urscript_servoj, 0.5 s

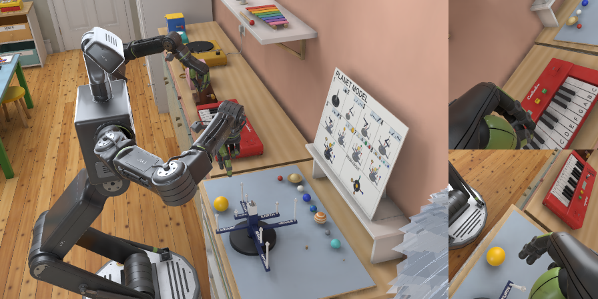R joints 112 65 -96 116 116 -83 -38, 366 -242 987, 1 -30 -95, 1 95 -30, 67, tips 15 6 124, 24 88 126, 7 88 126, -10 41 66, -21 39 60. L joints 131 86 -110 125 95 -71 16, 390 312 1015, 0 0 -100, -91 42 0, 0, tips 15 -43 124, 24 -51 125, 5 -51 125, -10 -41 61, -22 -40 55. Torso joints 344. Base. Camera 134 -1364 1802, 17 82 -54, 97 -23 -5
servoj([1.9554, 1.1307, -1.6816, 2.0161, 2.0281, -1.4406, -0.6717]) # right
rq_move(77) # right
set_thumb([0.015, 0.006, 0.124]) # right
set_index([0.024, 0.088, 0.126]) # right
set_middle([0.007, 0.088, 0.126]) # right
set_ring([-0.010, 0.041, 0.066]) # right
set_little([-0.021, 0.039, 0.060]) # right
servoj([2.2929, 1.5041, -1.9118, 2.1752, 1.6592, -1.2316, 0.2713]) # left
rq_move(255) # left
set_thumb([0.015, -0.043, 0.124]) # left
set_index([0.024, -0.051, 0.125]) # left
set_middle([0.005, -0.051, 0.125]) # left
set_ring([-0.010, -0.041, 0.061]) # left
set_little([-0.022, -0.040, 0.055]) # left
set_torso([0.344])
set_base([0.000, 0.000, 0.0000])

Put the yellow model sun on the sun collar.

servoj([1.8229, 0.9369, -1.8625, 2.1650, 1.7105, -1.2509, -0.3833]) # right
set_thumb([0.015, 0.005, 0.124]) # right
set_index([0.024, 0.088, 0.125]) # right
set_middle([0.007, 0.088, 0.125]) # right
set_little([-0.021, 0.039, 0.059]) # right
servoj([2.2932, 1.5050, -1.9115, 2.1757, 1.6597, -1.2315, 0.2713]) # left
rq_move(254) # left
set_thumb([0.015, -0.045, 0.123]) # left
set_index([0.024, -0.049, 0.125]) # left
set_middle([0.006, -0.049, 0.124]) # left
set_little([-0.021, -0.040, 0.054]) # left
set_base([0.000, 0.000, -0.0001])
